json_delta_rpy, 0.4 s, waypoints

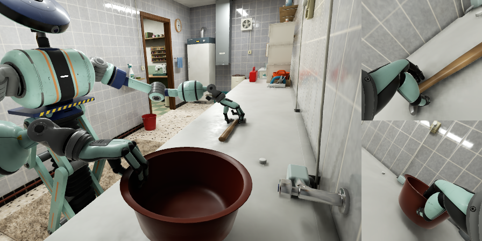R 638 -266 1043, 47 16 -87, 82 28 49, 0, tips 16 37 123, 21 52 125, 6 49 123, -12 50 121. L 695 517 938, 15 1 -99, -99 3 -15, 48, tips 15 -15 124, 24 -78 125, 6 -78 125, -10 -40 66. Camera 904 -585 1305, -42 86 -30, 90 42 -5

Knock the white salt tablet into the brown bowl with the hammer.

{"right": {"position": {"x": 0.5, "y": -0.5, "z": 0.9}, "rotation": {"roll": 0.0, "pitch": -0.4, "yaw": 0.0}, "thumb": {"thumb_x": -2.6, "thumb_y": 37.9, "thumb_z": -21.9}, "index": {"index_x": -2.1, "index_y": -25.3, "index_z": -14.1}, "middle": {"middle_x": -0.4, "middle_y": -9.9, "middle_z": -6.0}, "ring": {"ring_x": 1.4, "ring_y": -7.9, "ring_z": -4.7}}, "left": {"position": {"x": -0.1, "y": -0.5, "z": -2.3}, "rotation": {"roll": -0.5, "pitch": 0.1, "yaw": 0.1}, "grip": 0.34, "thumb": {"thumb_x": 0.0, "thumb_y": -7.2, "thumb_z": 0.0}, "index": {"index_x": 0.0, "index_y": 8.6, "index_z": 0.0}, "middle": {"middle_x": 0.0, "middle_y": 8.8, "middle_z": 0.0}, "ring": {"ring_x": 0.0, "ring_y": 0.0, "ring_z": -0.1}}}
